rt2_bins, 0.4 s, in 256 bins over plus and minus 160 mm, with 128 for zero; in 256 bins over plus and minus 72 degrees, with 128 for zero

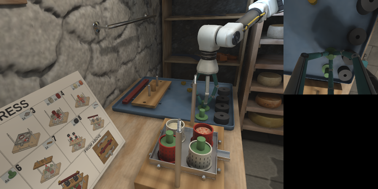R 423 -335 36, 0 0 -100, -92 39 0, 17, tips 0 -14 199, 13 8 199, -14 8 199. Base. Camera 432 450 453, 31 -85 -43, -95 -31 -6

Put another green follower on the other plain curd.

0 147 153 163 128 128 134 252 128 128 128 128 128 128 128 127 127 128 128 128
